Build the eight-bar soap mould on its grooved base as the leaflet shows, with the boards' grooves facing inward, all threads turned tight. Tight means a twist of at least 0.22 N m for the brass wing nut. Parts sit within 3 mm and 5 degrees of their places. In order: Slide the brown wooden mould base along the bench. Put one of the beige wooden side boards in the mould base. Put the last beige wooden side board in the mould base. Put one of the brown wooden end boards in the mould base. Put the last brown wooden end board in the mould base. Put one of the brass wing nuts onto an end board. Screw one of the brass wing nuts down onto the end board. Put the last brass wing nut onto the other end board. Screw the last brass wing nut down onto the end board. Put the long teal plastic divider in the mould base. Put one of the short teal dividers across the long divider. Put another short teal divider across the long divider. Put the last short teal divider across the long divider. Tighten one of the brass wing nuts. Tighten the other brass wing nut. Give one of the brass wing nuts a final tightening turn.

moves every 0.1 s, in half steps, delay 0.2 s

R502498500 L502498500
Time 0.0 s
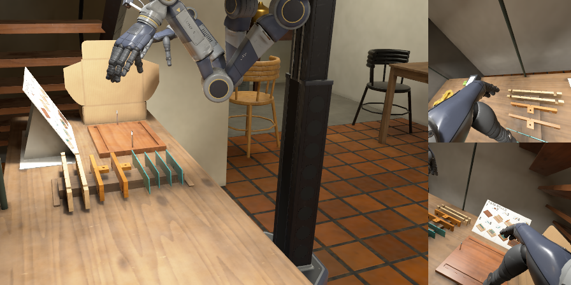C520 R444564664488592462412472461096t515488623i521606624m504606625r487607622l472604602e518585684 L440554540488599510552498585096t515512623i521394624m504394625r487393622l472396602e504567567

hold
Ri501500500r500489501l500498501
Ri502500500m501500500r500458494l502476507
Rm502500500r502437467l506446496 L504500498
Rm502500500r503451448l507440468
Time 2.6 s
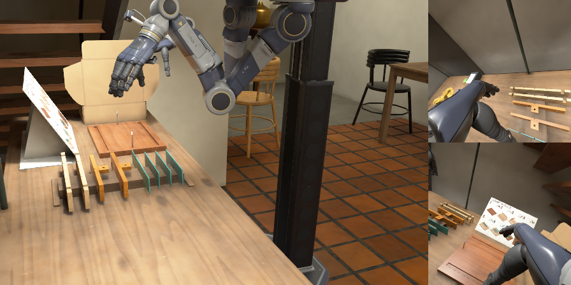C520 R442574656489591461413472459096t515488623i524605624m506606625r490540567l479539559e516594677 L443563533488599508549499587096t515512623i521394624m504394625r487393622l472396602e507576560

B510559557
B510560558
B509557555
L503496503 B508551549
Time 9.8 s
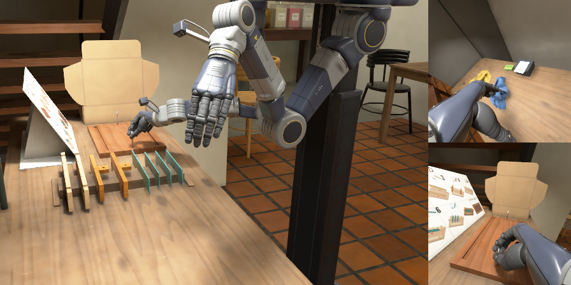C520 R429624611439579505471472592000t515540624i524552624m506554625r490540564l479539558e547591586 L494563448485599504518498598096t515512623i521394624m504394625r487393622l472396602e543576496

Rr500500497l501500498
Rt500512496r500500497l500500498
R503496504m500494497r500500497l500500498
Ri499495498l500500498
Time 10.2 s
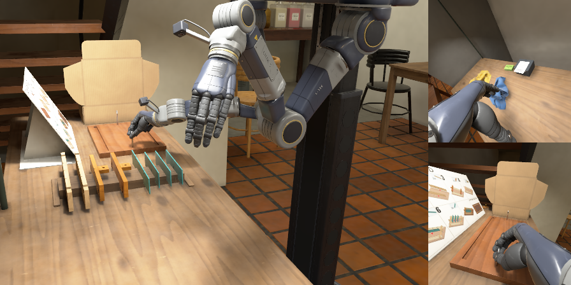C520 R429624611439579505471472592000t516540624i524552625m506553625r490540560l479539555e547591586 L494563448485599504518498598096t515512623i521394624m504394625r487393622l472396602e543576496

Rt500513495r500501498l500501498
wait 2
R504498500i499497499r499501499l500501499
R506498494
R509498487
R513496480i498495498r500501499l500501499
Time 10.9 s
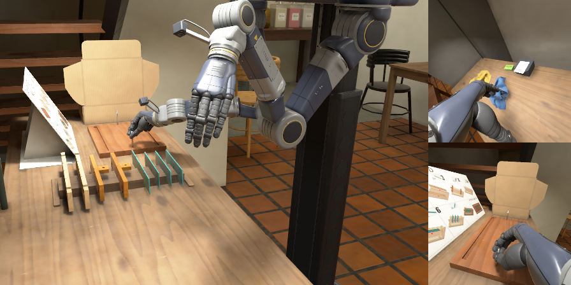C520 R429623611439579505472472592000t515540624i524552625m506553625r490541557l478541552e547591586 L494563448485599504518498598096t515512623i521394624m504394625r487393622l472396602e543576496

R515496472t499510496i498493497
R515498467
R514498465t499508497i498491497m499490495r500501500
R513498468
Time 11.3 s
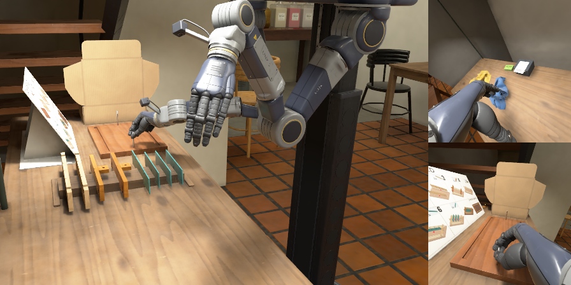C520 R430623608439579506472471592000t515543623i524554625m506556626r490542556l478542551e548591586 L494563449485599504518498598096t515512623i521394624m504394625r487393622l472396602e543576497

R510498473
R509498480
R507498483
hold
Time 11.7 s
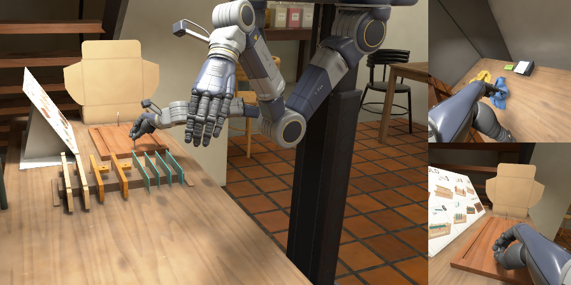C520 R432623604439579506472471592000t515543623i524554626m506555625r490543556l478542551e549590586 L494563448485599504518498598096t515512623i521394624m504394625r487393622l472396602e543576497

hold
hold
R505498487
R508498481
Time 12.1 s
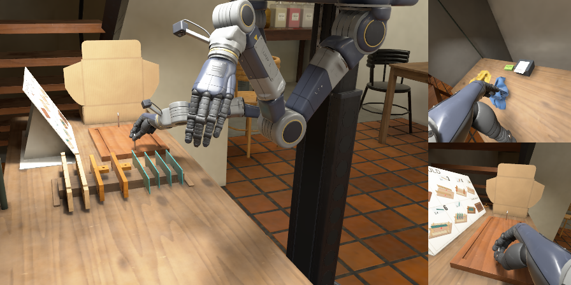C520 R432623603439579506472471592000t515543623i524553625m506555625r490543556l478542551e550590585 L494563448485599504518498598096t515512623i521394624m504394625r487393622l472396602e543576496

R510498478
R510498478
hold
hold
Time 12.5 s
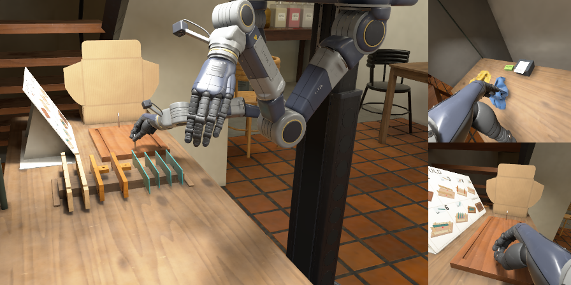C520 R433623602439579506472471592000t515543623i524554625m506555625r490543556l478542551e550590585 L494563448485599504518498598096t515512623i521394624m504394625r487393622l472396602e543576496

hold
hold
R503498499500500500500
hold
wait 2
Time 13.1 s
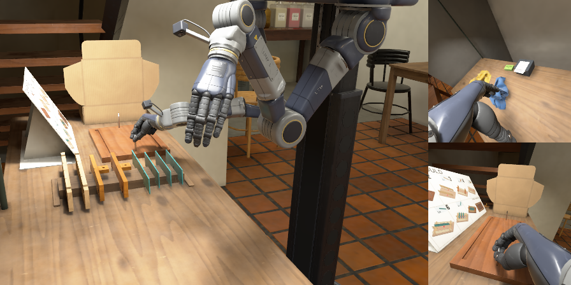C520 R433623601439579506472471592000t515542623i524553625m506554625r490543556l478542551e550590585 L494563448485599504518498598096t515512623i521394624m504394625r487393622l472396602e543576496

R502498501
hold
hold
hold
Rt500509497i498495498m500493497
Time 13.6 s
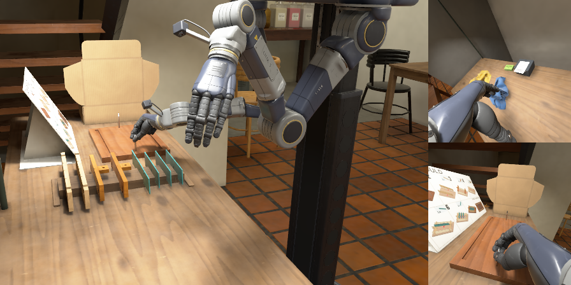C520 R433623601439579506472471592000t515540624i524553625m505554625r490543556l478542551e550590586 L494563448485599504518498598096t515512623i521394624m504394625r487393622l472396602e543576496

Rt500504499i499497499m500497499
Rt500499500i501500500m499500500
Rt500499500i500501500m500502500
Rt500498500i500503500m500503500
Rt500497500i500504500m500504500
Rt500491500i501511501m500508500r500499502l500499502
Ri500509500r500497504l500499503
Ri499505500m501504500r500498506l501498506
Rt500497500r500499503l500499504
